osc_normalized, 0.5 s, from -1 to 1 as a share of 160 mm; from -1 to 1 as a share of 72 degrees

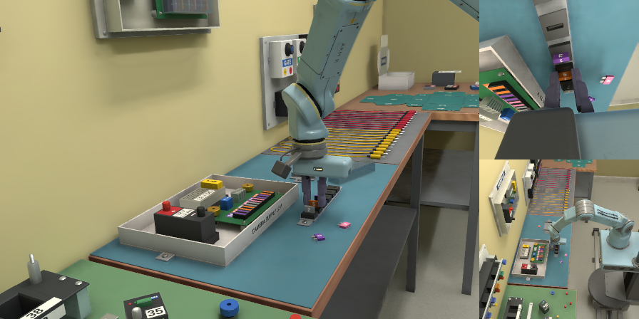R 509 76 24, 0 0 -100, -100 0 0, 17. Base. Camera 230 855 342, 47 -84 -27, -88 -47 -6

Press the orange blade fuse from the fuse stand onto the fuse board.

[0.095, 0.002, 0.207, 0.000, 0.000, 0.000, 1.00, 0.000, 0.000, 0.000]
